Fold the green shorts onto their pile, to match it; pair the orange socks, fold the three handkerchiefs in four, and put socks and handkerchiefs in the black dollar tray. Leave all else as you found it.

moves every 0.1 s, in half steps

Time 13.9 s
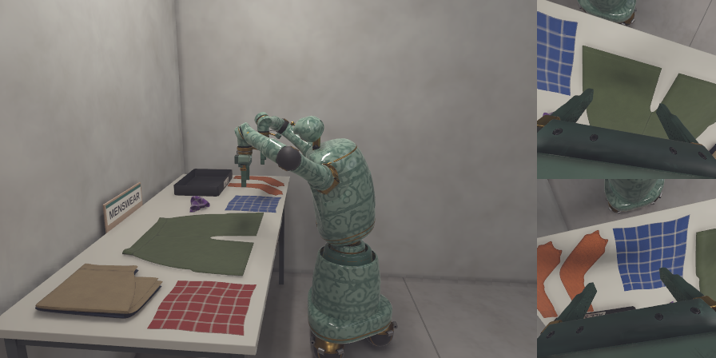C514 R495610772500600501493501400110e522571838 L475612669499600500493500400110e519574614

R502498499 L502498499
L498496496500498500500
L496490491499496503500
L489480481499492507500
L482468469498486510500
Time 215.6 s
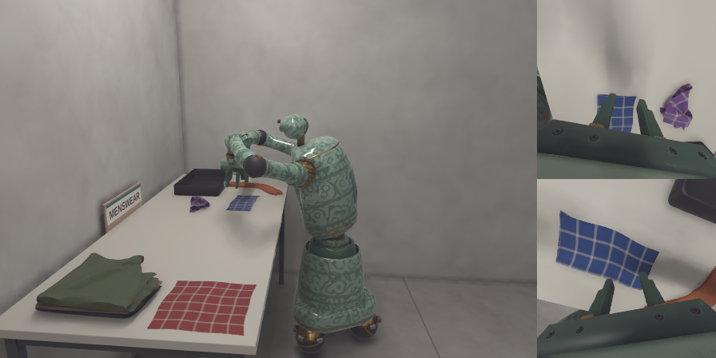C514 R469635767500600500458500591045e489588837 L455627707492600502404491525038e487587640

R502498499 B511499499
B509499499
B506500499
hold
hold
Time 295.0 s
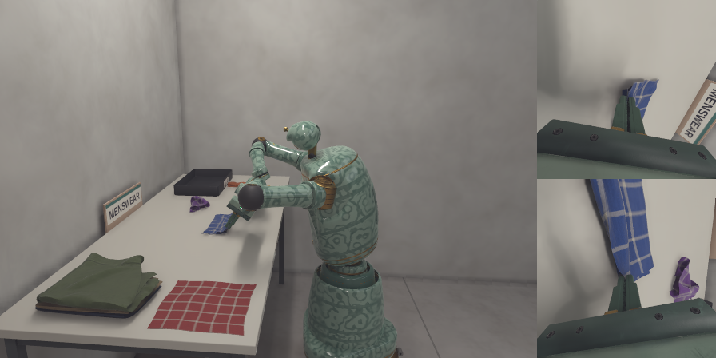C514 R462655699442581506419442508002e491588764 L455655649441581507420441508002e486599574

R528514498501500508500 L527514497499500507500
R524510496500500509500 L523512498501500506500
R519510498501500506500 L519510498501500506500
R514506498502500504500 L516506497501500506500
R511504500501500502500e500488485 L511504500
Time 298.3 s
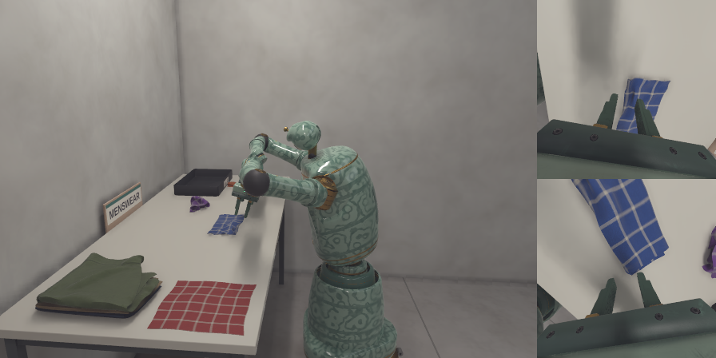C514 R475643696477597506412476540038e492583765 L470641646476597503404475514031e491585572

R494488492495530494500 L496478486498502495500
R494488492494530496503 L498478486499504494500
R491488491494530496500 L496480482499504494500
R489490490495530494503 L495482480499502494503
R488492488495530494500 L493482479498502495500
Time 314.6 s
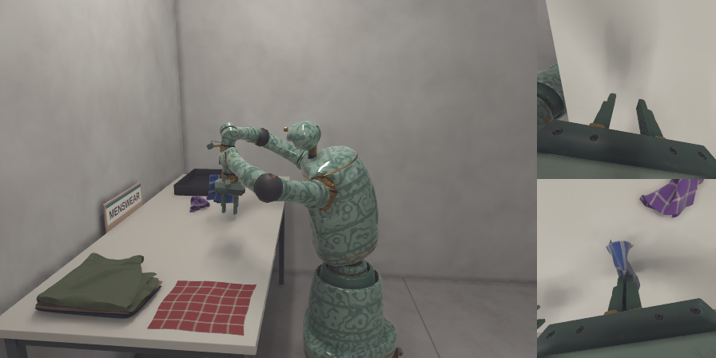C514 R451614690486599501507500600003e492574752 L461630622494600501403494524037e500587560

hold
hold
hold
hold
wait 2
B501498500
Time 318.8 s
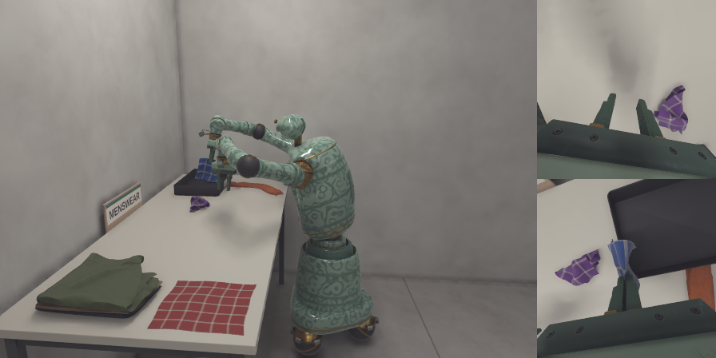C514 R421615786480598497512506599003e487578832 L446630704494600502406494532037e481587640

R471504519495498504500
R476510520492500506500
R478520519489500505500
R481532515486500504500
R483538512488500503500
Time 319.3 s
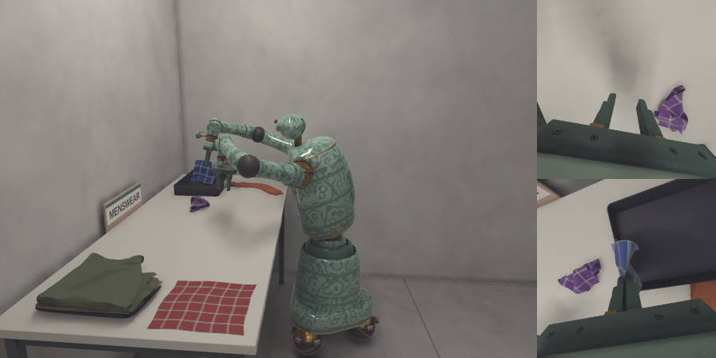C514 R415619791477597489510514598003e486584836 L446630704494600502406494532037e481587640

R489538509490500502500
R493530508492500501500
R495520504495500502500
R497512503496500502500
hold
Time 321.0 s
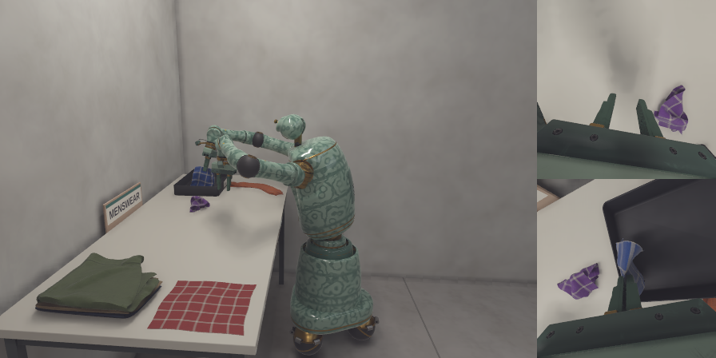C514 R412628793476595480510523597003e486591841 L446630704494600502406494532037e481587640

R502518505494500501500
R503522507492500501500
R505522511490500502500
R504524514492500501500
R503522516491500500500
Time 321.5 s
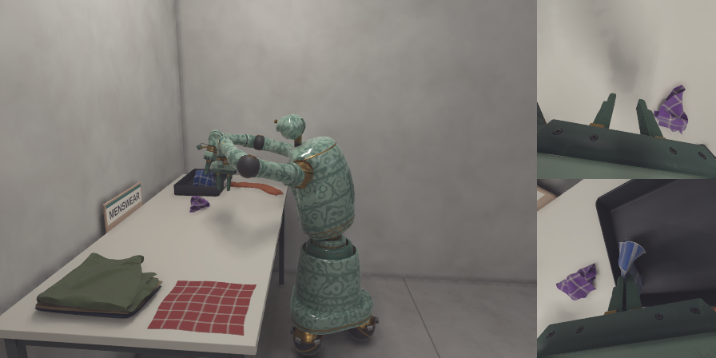C514 R413634796475593474510529595003e488597847 L446630704494600502406494532037e481587640

R504520518489500500500
R504516523489500500500
R505516526489500500500
R503514527489500500500
R505514526491500500500
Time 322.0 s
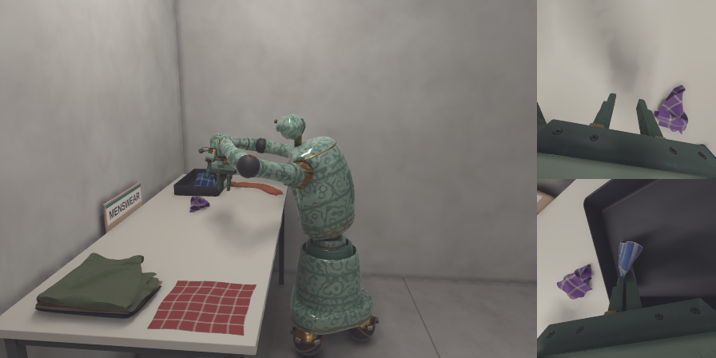C514 R413639802474590465510539592003e491603853 L446630704494600502406494532037e481587640

R505516526491500500500
R504518524491500500500
R504518524491500500500
R504518524491500500500
R504518523489498500500
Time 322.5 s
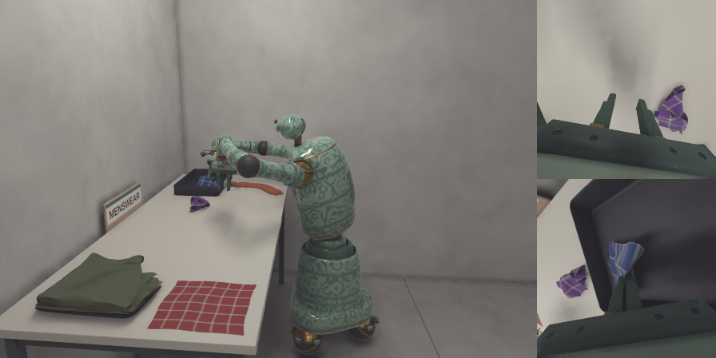C514 R414644809475587457510546588003e494608858 L446630704494600502406494532037e481587640

R504518523489500500500
R502518523491500500500
R504520523492500501500
R504520523492500501500
R504518523491500500500
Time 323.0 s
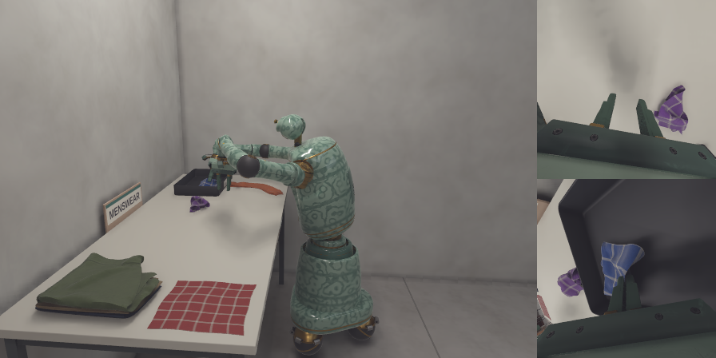C514 R414649815475583450509553584003e498613862 L446630704494600502406494532037e481587640

R504518523491498500500
R504518523491498500500
R504518524491500500500
R504516524489500500500
R504516523491500500500
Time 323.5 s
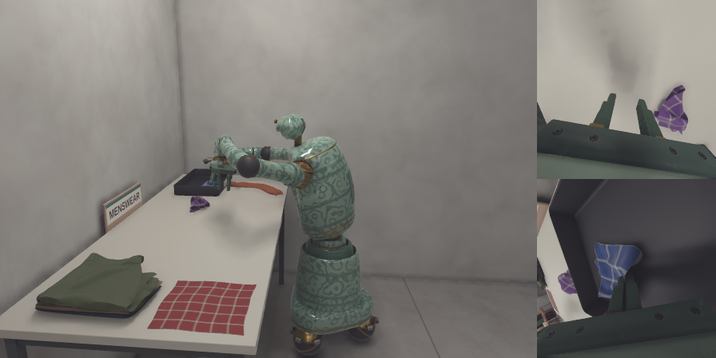C514 R415654821476578443509561579003e500617864 L446630704494600502406494532037e481587640

R503514521492500501500
R502510514494500501500
R503508512496500500500
R503506507
R502502505498500501500
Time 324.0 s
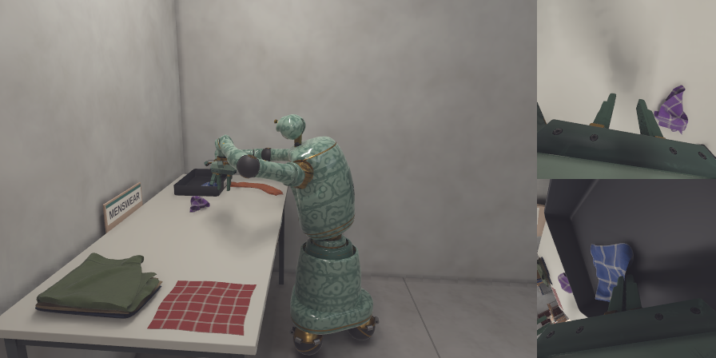C514 R415657825476576439508564576003e501619865 L446630704494600502405494532037e481587640

hold
hold
hold
R502496499500498500514
R502494499
hold
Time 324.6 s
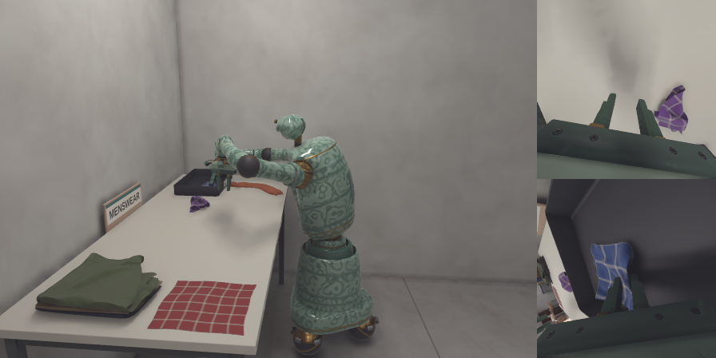C514 R416657825476575439508564576017e501619865 L446630704494600502406494532037e481587640

hold
R500498500
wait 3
R502498510502500499500
R503498521506500499500
R506498537513502499500
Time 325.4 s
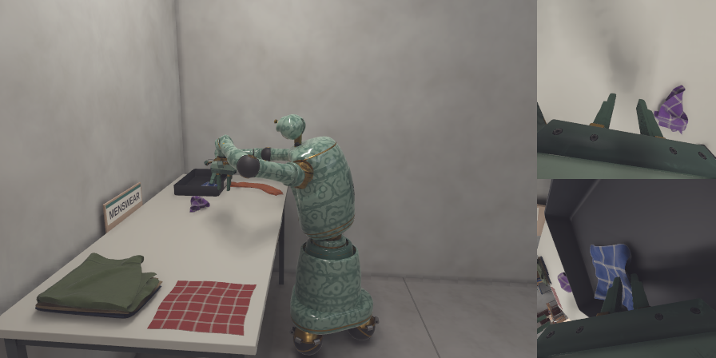C514 R416656827476577440508563577017e501618865 L446630704494600502406494532037e481587640

R505496546518500496504
R504490538521500497500
R503480521523500498508
R505462511524502500500
R505446506522502501503
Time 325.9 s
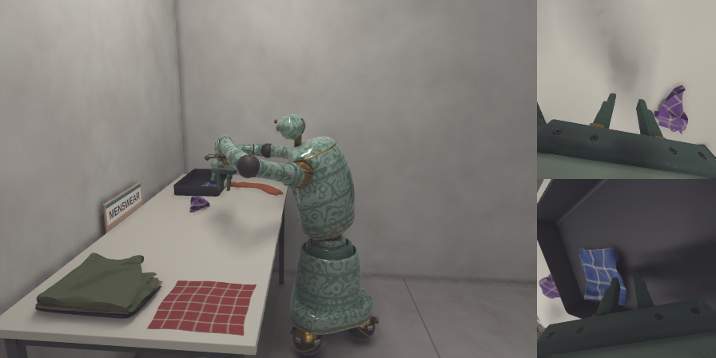C514 R416652835477587456510547588025e501612866 L446630704494600502405494532037e481587640

R506440504522502501500
R507444501522502501503
R507450497519500503500
R507458492515498504500
R507462486513500505500
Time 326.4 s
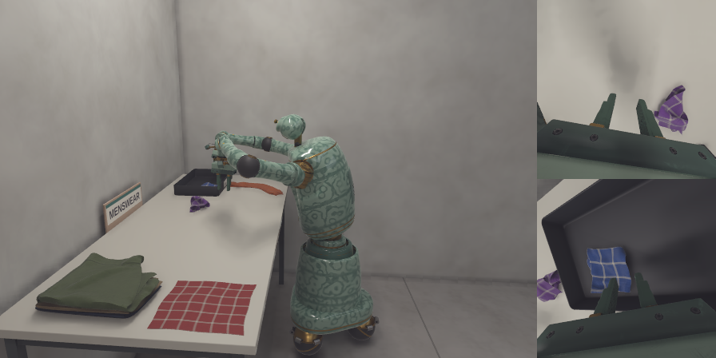C514 R418639835474593473510531595031e502602866 L446630704494600502406494532037e481587640

R507464477513500505505
R506466469513500505500
R505468463513498505503
R506468455513498505500
R507470448512500503503
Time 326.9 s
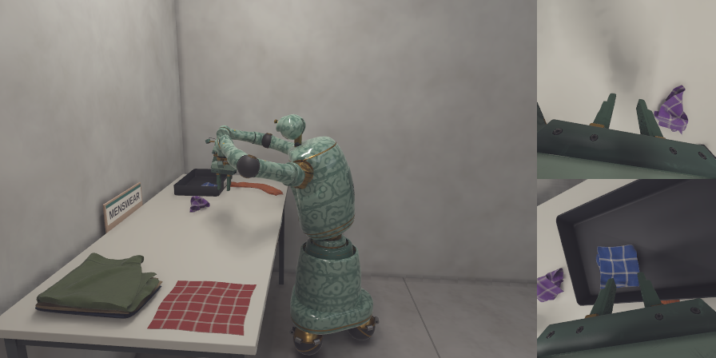C514 R419631826470594484508519598039e501596864 L446630704494600502405494532037e481587640

R508474444512500503500
R508478439513500505500
R508482439513500505500
R507484442511498504500
R506490455508498503500
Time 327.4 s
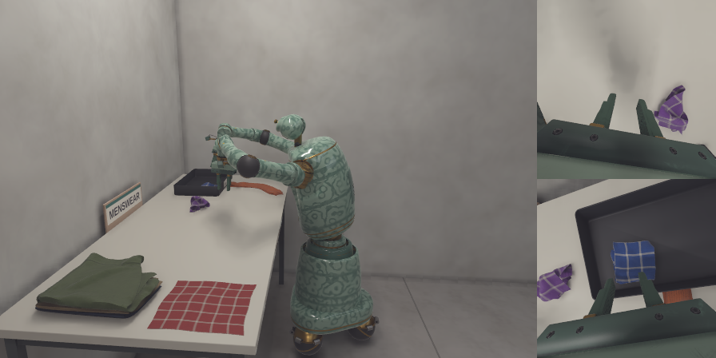C514 R421625811467594495508508599042e496590857 L446630704494600502406494532037e481587640

R506494473505500502503
R504496489
hold
hold
R500500500
hold
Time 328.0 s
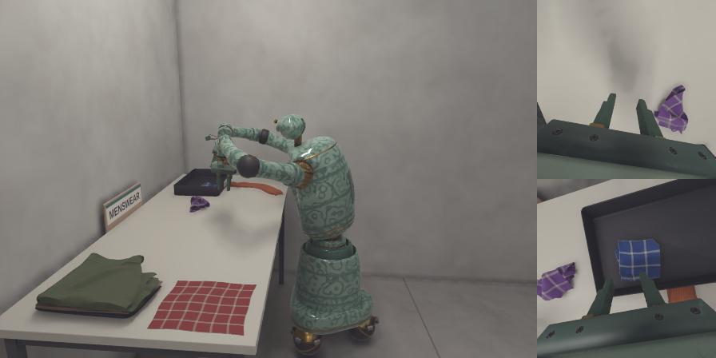C514 R422625808466594498508505600045e495589855 L446630704494600502406494532037e481587640

hold
R502498499
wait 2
R501498493500496500500
R501498482501494497500
R502500466502488495500
R502500451504484494497
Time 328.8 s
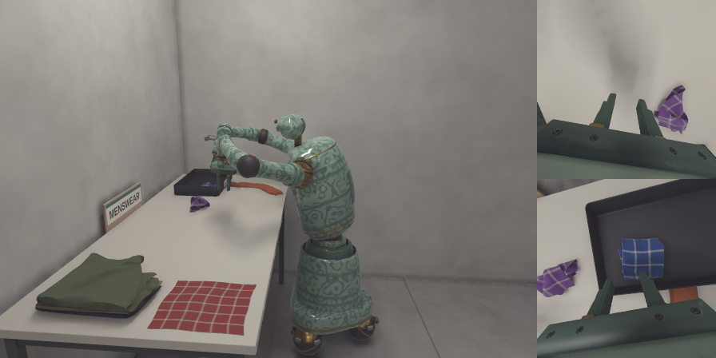C514 R422625804468595497503505600045e493588852 L446630704494600502405494532037e481587640

R502500437503478492500
R503502429505474491500
R502504427505472491500
R503504429505472491500
R502504431505472491500
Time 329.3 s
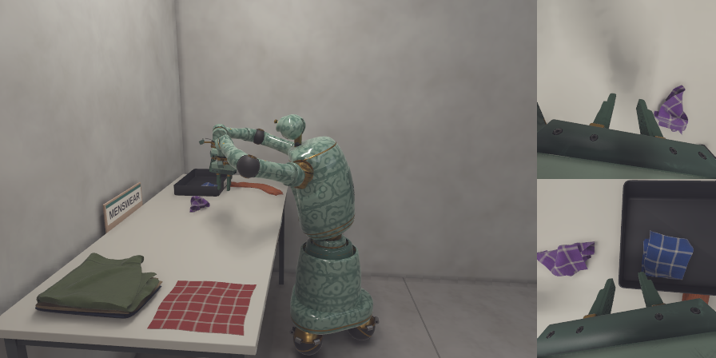C514 R422626786477597494480501598042e487586839 L446630704494600502405494532037e481587640

R501506434505472491496
R501508438505472491500
R500510441505472491500
R499516444505472491500
R499522445505472491500
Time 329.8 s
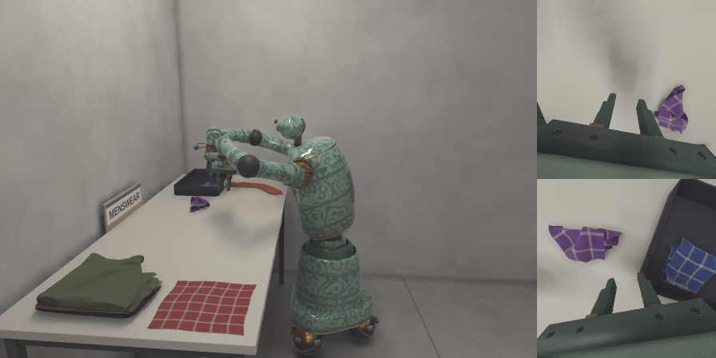C514 R422629769487599494455500589038e482586821 L446630704494600502406494532037e481587640

R498530448506472493500
R498536448507472492497
R497542451507472492500
R497546455506474493500
R496542462504476494500
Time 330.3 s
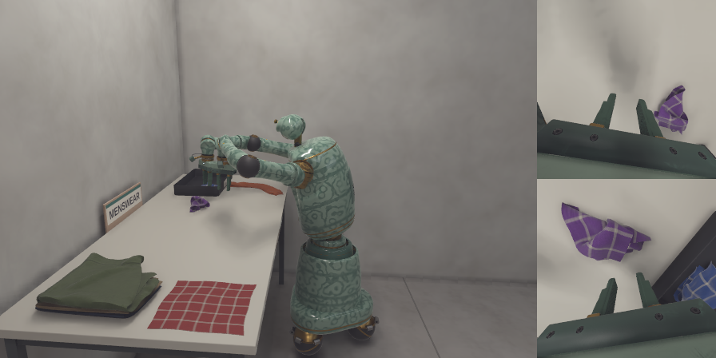C514 R421639756497600498434500575035e480591803 L446630704494600502405494532037e481587640

R498536470505480496500
R499524478503486497500
R500516489502492499500
R500506496502496499500
hold
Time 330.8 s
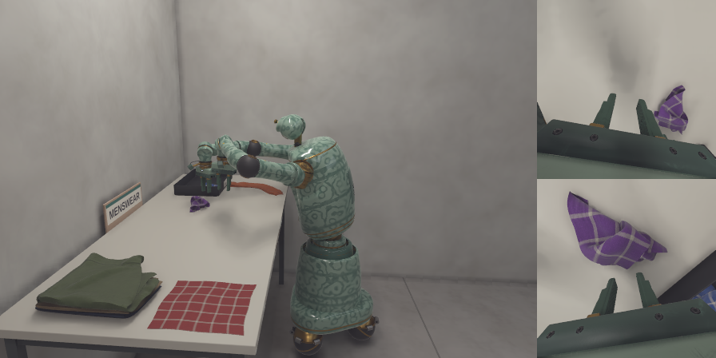C514 R420646751500600500426500567035e480596792 L446630704494600502406494532037e481587640

hold
hold
hold
hold
R500506500
R500518500
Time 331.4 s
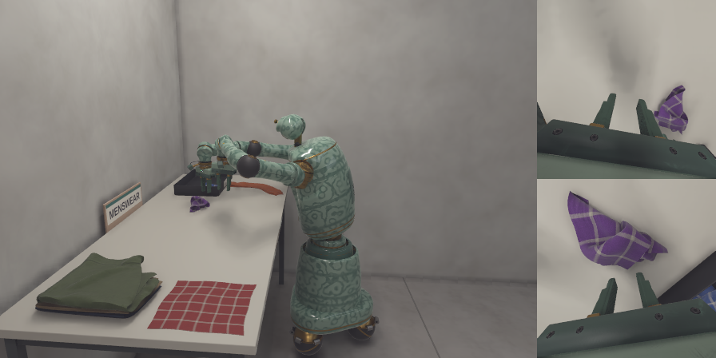C514 R420646751500600500426500567035e480596791 L446630704494600502406494532037e481587640

R500532500
R500540500
R500544500
R502544499
R502534499
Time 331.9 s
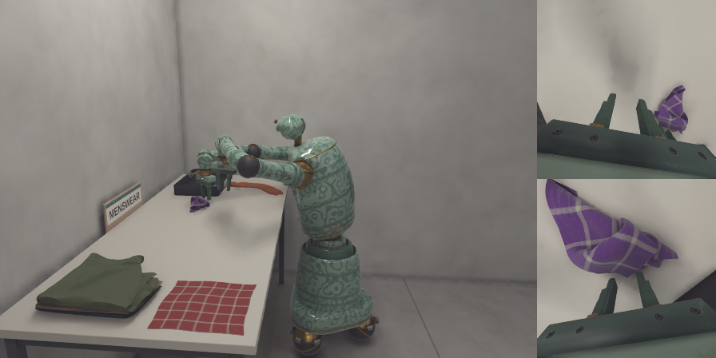C514 R420657751500600500426500567035e479602793 L446630704494600502406494532037e481587640

R500522500
R500510500
R502502499499500503497
hold
R500498500
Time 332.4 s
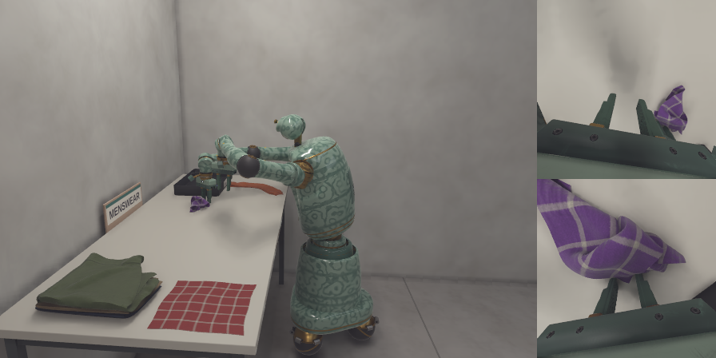C514 R420660751499600500426500567032e479604794 L446630704494600502406494532037e481587640

hold
hold
hold
R503498501500500500503
R503500501500500500503
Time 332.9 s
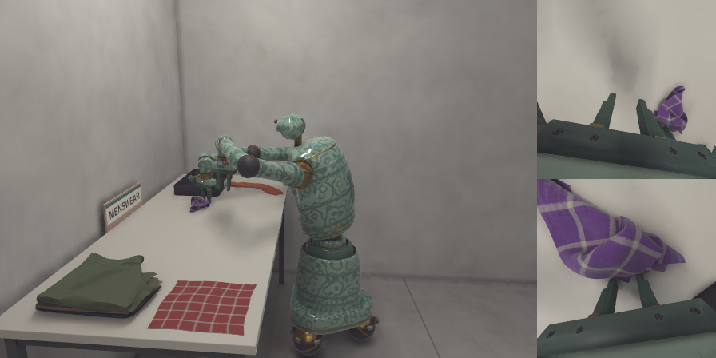C514 R420660751499600500426500567035e479604794 L446630704494600502406494532037e481587640

R500502500
R500502500500500500497
R502502499
R503504501
hold
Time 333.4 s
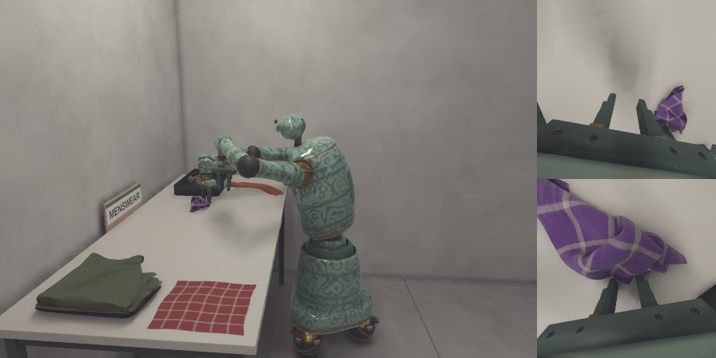C514 R420661751499600500426500567032e479604794 L446630704494600502406494532037e481587640

R500502500
R500504500
R502504499500500500503
hold
R502502499502500499497
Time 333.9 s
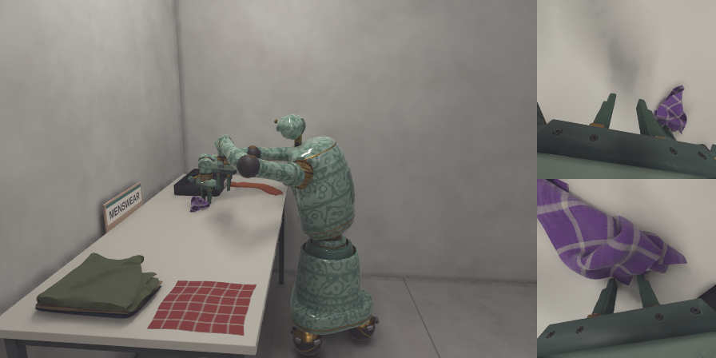C514 R420661751499600499426500567034e479604794 L446630704494600502406494532037e481587640

hold
hold
hold
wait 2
R500504500500500500495
hold
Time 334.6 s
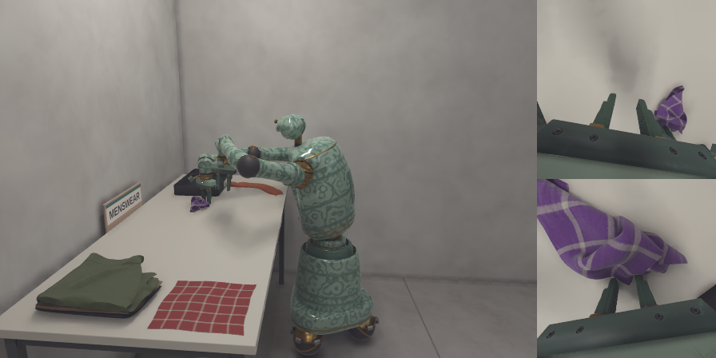C514 R420661751500600500426500567027e479604793 L447630704494600502406494532037e481587640

hold
R500502500
R500502500500500500494
hold
R503504501
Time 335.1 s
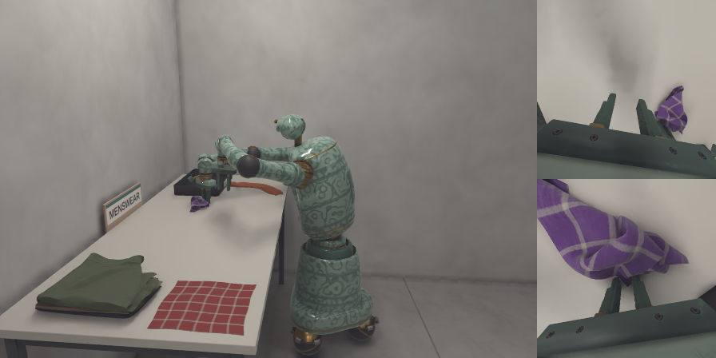C514 R420661751500600499426500567021e479605793 L446630704494600502406494532037e481587640

hold
R502502499500500500495
hold
R501504502
hold
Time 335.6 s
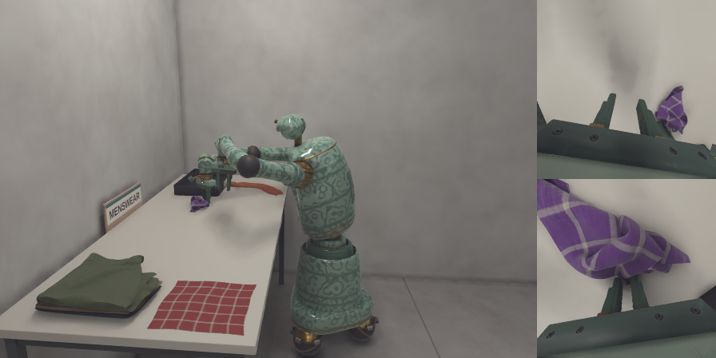C514 R420661751500600499426500567016e479604794 L447630704494600502406494532037e481587640

R500502500503500501494
hold
R500504500
hold
R501502502500500500497
